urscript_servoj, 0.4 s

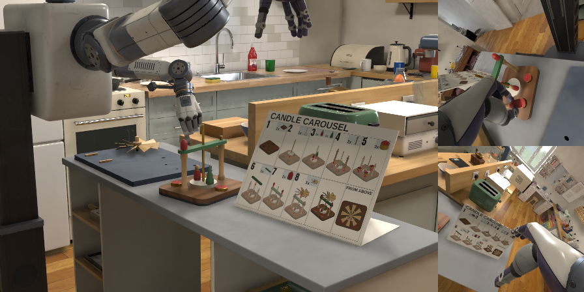R joints 23 101 13 119 99 -84 31, 409 -395 506, 0 0 -100, 100 0 0, 96, tips 15 -12 123, 21 106 124, 4 106 125, -13 107 122, -28 104 102. L joints 67 42 -79 92 101 -70 -80, 511 133 148, 19 2 -98, 49 86 11, 6, tips 16 -33 124, 15 -63 125, 7 -45 62, -10 -42 56, -22 -41 51. Torso joints 842. Base. Camera -543 -1424 563, 59 78 -23, 80 -60 0
servoj([0.4008, 1.7672, 0.2324, 2.0756, 1.7304, -1.4638, 0.5433]) # right
rq_move(0) # right
set_thumb([0.015, -0.012, 0.123]) # right
set_index([0.021, 0.106, 0.124]) # right
set_middle([0.004, 0.106, 0.125]) # right
set_ring([-0.013, 0.107, 0.122]) # right
set_little([-0.028, 0.104, 0.102]) # right
servoj([1.1699, 0.7375, -1.3812, 1.6111, 1.7600, -1.2203, -1.3985]) # left
rq_move(238) # left
set_thumb([0.016, -0.033, 0.124]) # left
set_index([0.015, -0.063, 0.125]) # left
set_middle([0.007, -0.045, 0.062]) # left
set_ring([-0.010, -0.042, 0.056]) # left
set_little([-0.022, -0.041, 0.051]) # left
set_torso([0.842])
set_base([0.000, 0.000, 0.0000])

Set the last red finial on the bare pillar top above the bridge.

servoj([0.4004, 1.7680, 0.2327, 2.0763, 1.7305, -1.4637, 0.5437]) # right
servoj([1.1049, 0.7839, -1.3011, 1.7336, 1.6888, -0.9837, -1.4723]) # left
rq_move(255) # left
set_thumb([0.016, -0.044, 0.121]) # left
set_index([0.017, -0.050, 0.121]) # left
set_ring([-0.010, -0.042, 0.057]) # left
set_little([-0.021, -0.040, 0.052]) # left
set_base([0.000, 0.000, -0.0001])
